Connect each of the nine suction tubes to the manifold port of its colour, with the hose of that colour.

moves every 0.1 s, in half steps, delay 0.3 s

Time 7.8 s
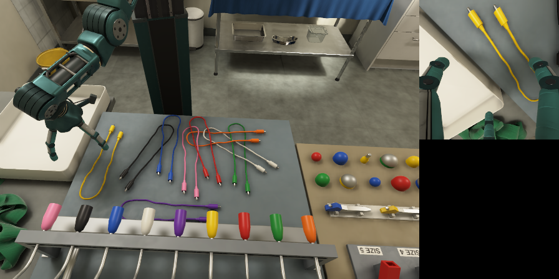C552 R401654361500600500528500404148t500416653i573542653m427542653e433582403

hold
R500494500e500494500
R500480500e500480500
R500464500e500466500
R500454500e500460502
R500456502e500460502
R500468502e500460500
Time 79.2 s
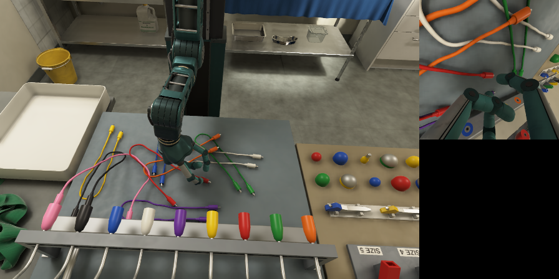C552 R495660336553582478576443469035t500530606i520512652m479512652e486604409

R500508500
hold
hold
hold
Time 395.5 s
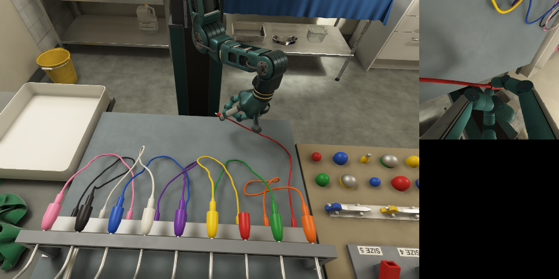C552 R515646383433573513432433530021t500529606i511506649m488507650e501603432

R490476465501432508500
R499488449505432505500
R507496430505434505500
R516498408505434507500
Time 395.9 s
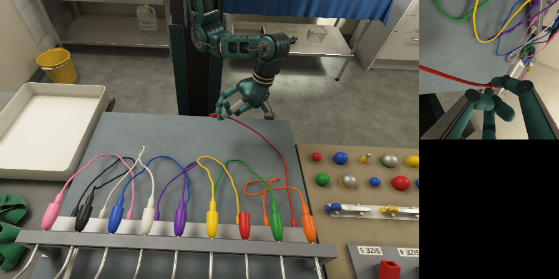C552 R511635373429566476433426497021t500529606i511506649m488507650e500604434

R521498390505434507500
R523500382507434505500
R523504384509434504500
R522504386514434501500
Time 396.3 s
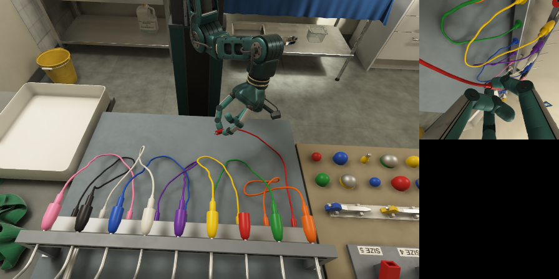C552 R514634355446565446447424462021t500529606i511506649m488507650e499604432

R519504391520436498500
R516502397528442495500
R511500406534450496500
R507496426528466497500
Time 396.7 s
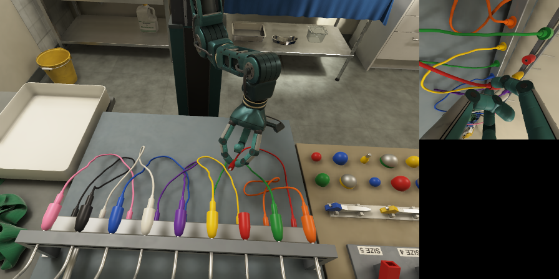C552 R519635329475570433474428435021t500529606i511506649m488507650e503599418

R503496451516482499500
R502498475506492501500
R501498494
hold
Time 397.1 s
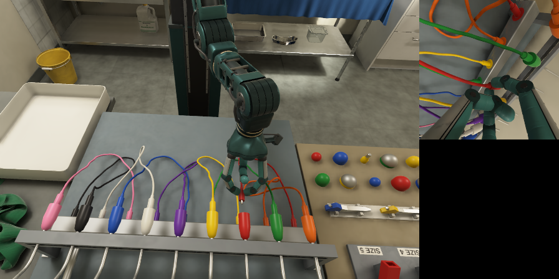C552 R522635311497583444495444417021t500529606i511506649m488507650e505585394

hold
hold
hold
hold
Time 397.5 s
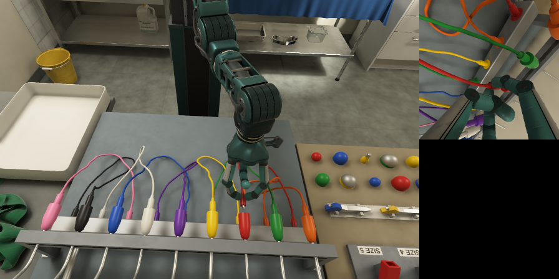C552 R522635309498584445497445416021t500529606i511506649m488507650e505581389

R502502500
hold
hold
hold
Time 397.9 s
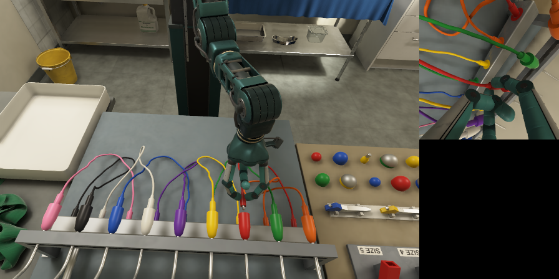C552 R522635309498584445497445416021t500529606i511506649m488507650e505581389

R499500492
R498498488
R499498486502502500500
R499498486
R499498486
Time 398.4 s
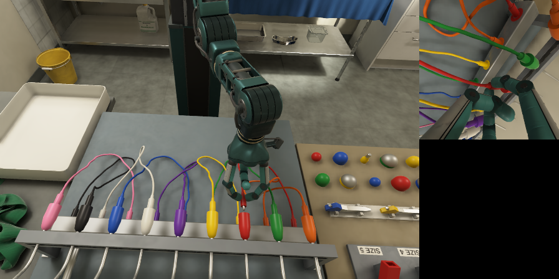C552 R523635308498584445497445416021t500529606i511506649m488507650e505580389

R499498484
R501498484
R501500484
R499500484
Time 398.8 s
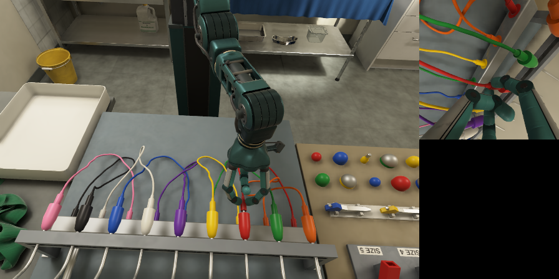C552 R522635306497584446496446416021t500529606i511506649m488507650e506577385

R495500485
R498500490
R499498496498500498500
hold
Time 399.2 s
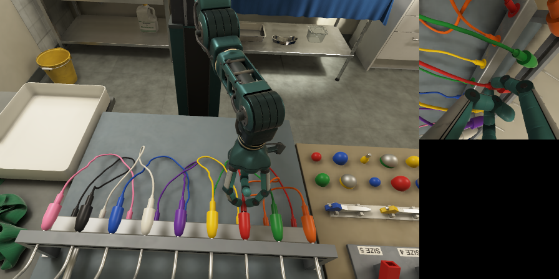C552 R522635305497585447497447415021t500529606i511506649m488507649e506575384

R499500496
hold
hold
Ri511506498m489506499
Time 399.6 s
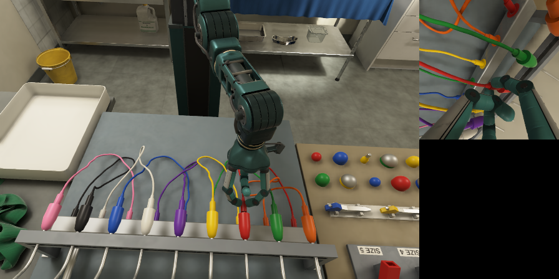C552 R522635305498584446496446416021t500529606i511506649m488507649e505576385

Rm489506498
Ri511506498m489506498
Ri511506501m490506501
Ri503502504m498501504
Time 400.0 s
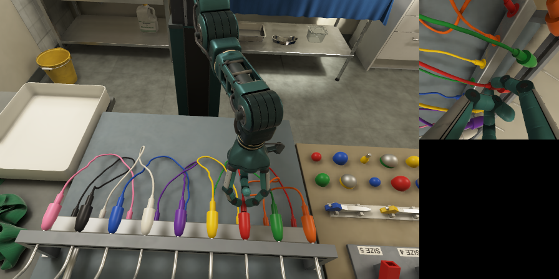C552 R522635305498584446496446416022t500529606i512507648m488507649e506576385

Ri499499505m501499505
Rm504498503
hold
Ri498499501
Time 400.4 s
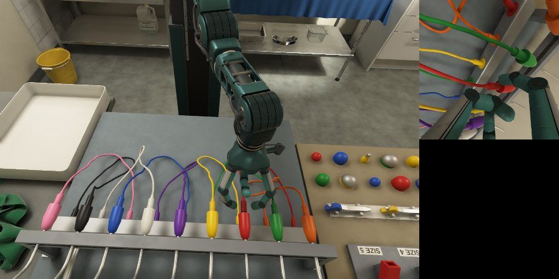C552 R522635304498584446496446416041t500529606i525514648m475514649e506576385

hold
hold
hold
hold
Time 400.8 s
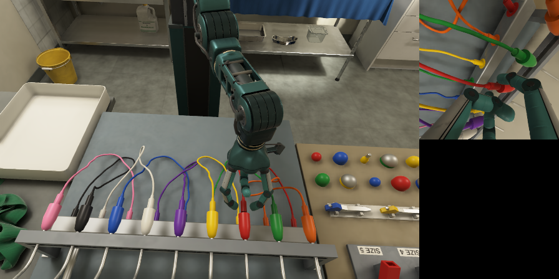C552 R522635305498584446496446416036t500530606i521512652m479512652e506576385

R500498500
hold
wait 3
R499502516
R501502528
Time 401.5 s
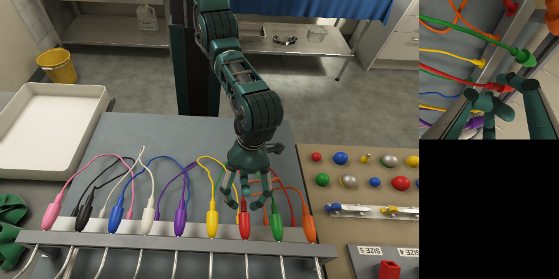C552 R522635305498584446496446416035t500530606i521512652m479512652e506576385

R502502520
hold
R500500500
hold
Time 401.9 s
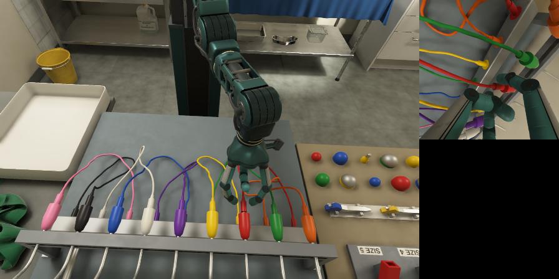C552 R522635308498584446496446416035t500529606i521512652m479512652e505579388

R500500500
hold
Ri485492498m514492499
Ri479488489m520488490
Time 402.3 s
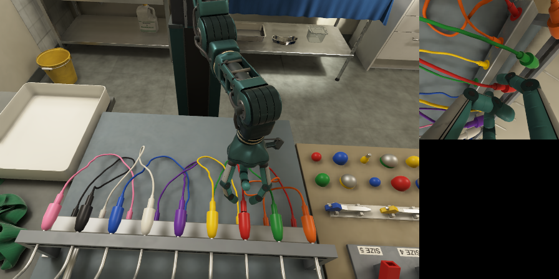C552 R522635308498584446496446416035t500530606i521512652m479512652e505580388

Ri478488487m521488488
Ri481489486m519489486
Ri480488484m520488484
Ri480488484m520488484
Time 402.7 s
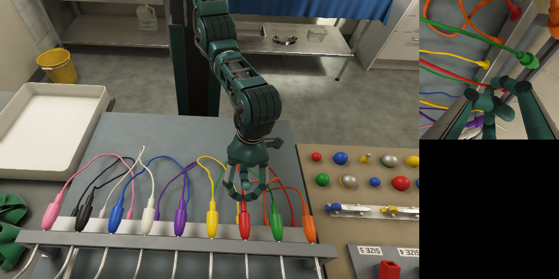C552 R522635308498584446496446416017t500529606i509505649m491505649e505580388

hold
hold
hold
hold
R499498494
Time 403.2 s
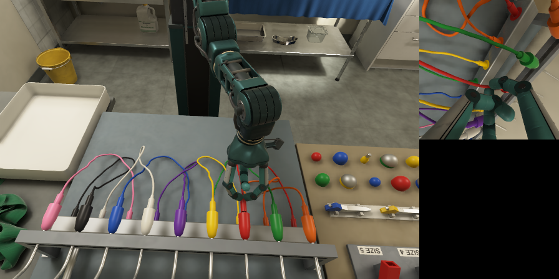C552 R522635308498584446496446416016t500529606i508505648m491505648e505580388

R500498488
R498496480
R499496472
R498496466
R499494460
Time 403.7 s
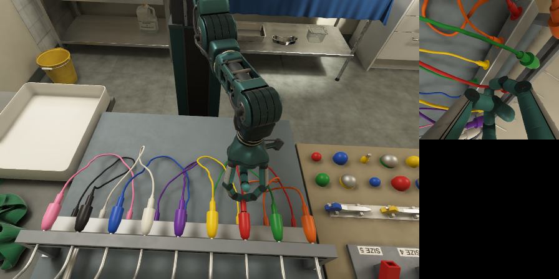C552 R522635308498585447496447416016t500529606i508504647m491505648e505579387

R499496462
R497492462
R497490462
R498490466
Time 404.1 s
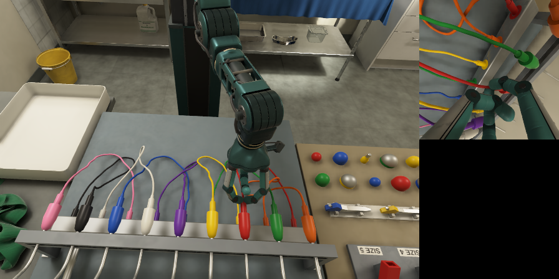C552 R522636306498585448497448415015t500529606i508504647m491505647e506575384

R500492488
R499496508
R499498504
R499500494
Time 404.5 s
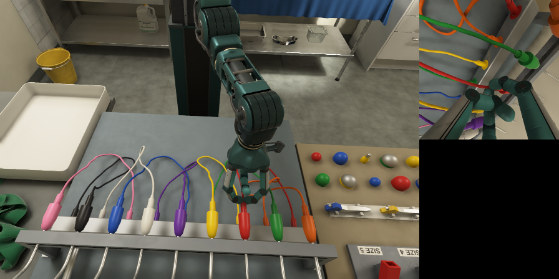C552 R522635306498585448497448415016t500529606i508504647m491505647e506574383

R499496492
hold
hold
hold
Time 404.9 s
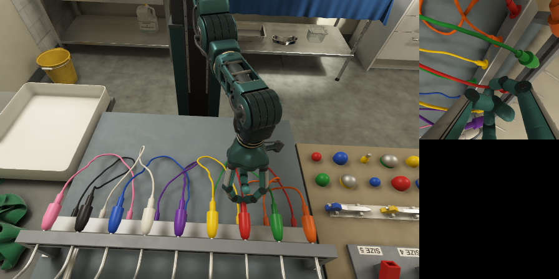C552 R522635307498584446496446416016t500529606i508504647m491505647e505578386

Ri511506499m489506498
hold
Ri511506498m489506498
R500500498i512507499m488507500
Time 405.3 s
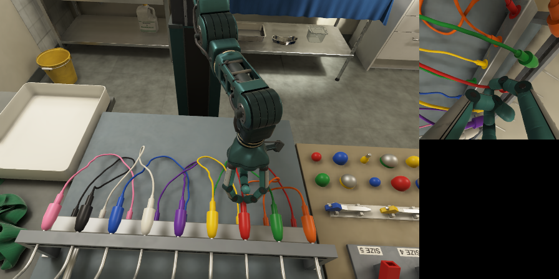C552 R522635307498584446496446416016t500529606i508505647m491505647e505578386

Ri509505504m495503504
Ri502501505m500500505
Ri497498504m504498504
Ri497498504m502499504
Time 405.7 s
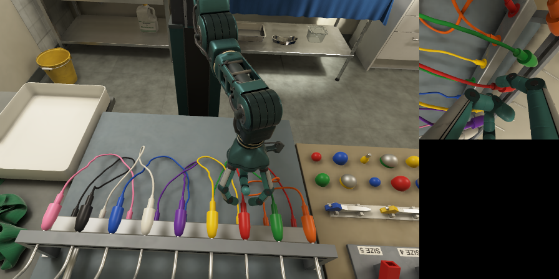C552 R522635306498584446496446416036t500529606i521512645m478513645e505577386

hold
Rm500500502
hold
hold
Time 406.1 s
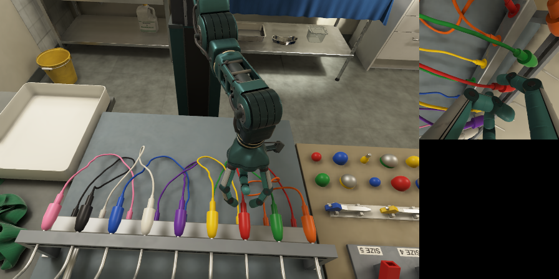C552 R522635306498584446496446416035t500530606i521512651m479512651e505577386

R497476515496508499500
R493454528492520499500
R483462528495538497500
R475478519499554492500
R468490514502560489500
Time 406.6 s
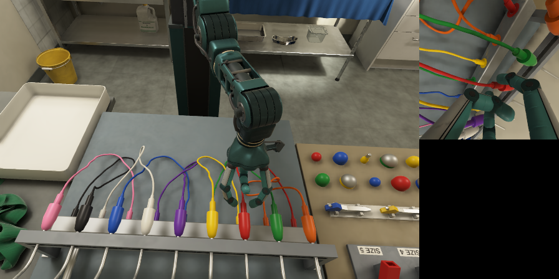C552 R522633307497583445494445417035t500529606i521512652m479512652e505579388

R464492513504562489500
R462490515506562487500
R459488520503562485500
R457486520501560486500
